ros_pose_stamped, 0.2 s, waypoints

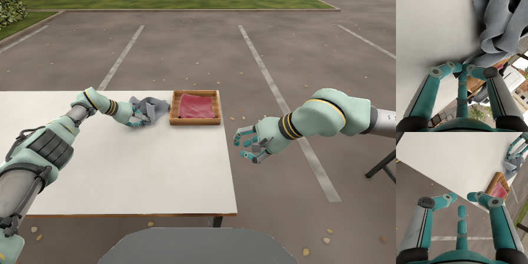R 471 -135 971, 32 49 -81, 91 7 40, 24, tips 0 -20 146, 17 10 146, -18 10 147. L 739 247 840, 42 -53 -74, 91 25 33, 0, tips 0 8 145, 8 -3 145, -8 -3 145. Base. Head 0 45. Camera 108 0 1397, 70 0 -71, 0 -100 0
right_pose: {position: {x: 0.4709, y: -0.1352, z: 0.9707}, orientation: {x: -0.608, y: -0.731, z: -0.306, w: 0.035}}
right_gripper: {position: 0.0238}
right_thumb: {thumb_x: 0.0000, thumb_y: -0.0195, thumb_z: 0.1463}
right_index: {index_x: 0.0173, index_y: 0.0100, index_z: 0.1465}
right_middle: {middle_x: -0.0176, middle_y: 0.0098, middle_z: 0.1468}
left_pose: {position: {x: 0.7387, y: 0.2473, z: 0.8397}, orientation: {x: 0.608, y: 0.707, z: -0.070, w: 0.354}}
left_gripper: {position: 0.0003}
left_thumb: {thumb_x: 0.0000, thumb_y: 0.0081, thumb_z: 0.1450}
left_index: {index_x: 0.0075, index_y: -0.0031, index_z: 0.1448}
left_middle: {middle_x: -0.0076, middle_y: -0.0031, middle_z: 0.1447}
base: {forward: 0.0000, left: 0.0000, turn_left: 0.000}
head: {pan: 0.002, tilt: 0.784}

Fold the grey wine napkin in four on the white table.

right_pose: {position: {x: 0.4708, y: -0.1350, z: 0.9707}, orientation: {x: -0.608, y: -0.731, z: -0.306, w: 0.035}}
right_gripper: {position: 0.0236}
right_thumb: {thumb_x: 0.0000, thumb_y: -0.0199, thumb_z: 0.1462}
right_index: {index_x: 0.0170, index_y: 0.0099, index_z: 0.1463}
right_middle: {middle_x: -0.0173, middle_y: 0.0096, middle_z: 0.1466}
left_pose: {position: {x: 0.7388, y: 0.2479, z: 0.8395}, orientation: {x: 0.608, y: 0.707, z: -0.070, w: 0.354}}
left_gripper: {position: 0.0000}
left_thumb: {thumb_x: 0.0000, thumb_y: 0.0008, thumb_z: 0.1411}
left_index: {index_x: -0.0032, index_y: 0.0024, index_z: 0.1387}
left_middle: {middle_x: 0.0030, middle_y: 0.0018, middle_z: 0.1387}
base: {forward: 0.0001, left: 0.0002, turn_left: 0.000}
head: {pan: 0.003, tilt: 0.784}
